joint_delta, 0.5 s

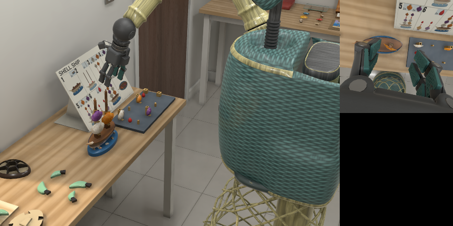R joints 147 10 40 117 117 44 86, 665 13 297, 31 -4 -95, -18 -98 -1, 69. Torso joints 611. Base. Camera -231 1483 1134, 34 -79 -50, -91 -41 2

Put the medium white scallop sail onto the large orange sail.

R477560398548382411451500 B500500500
